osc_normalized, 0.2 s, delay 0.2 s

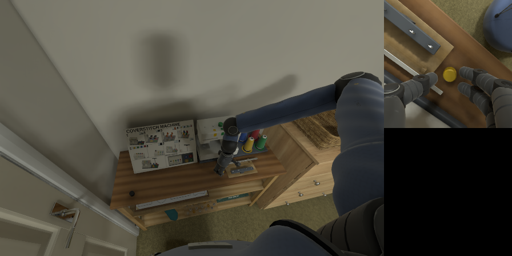R 540 -313 46, 3 -4 -100, -55 83 -5, 36, tips 0 -30 176, 15 29 178, -15 29 178. Base. Camera 135 -25 876, 69 -15 -71, -22 -98 0

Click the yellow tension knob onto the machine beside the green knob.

[0.000, 0.003, -0.042, 0.006, 0.008, 0.000, 0.52, 0.000, 0.000, 0.000, 0.000, 0.000, 0.000, 0.000, 0.000, 0.000, 0.000, 0.000, 0.000]
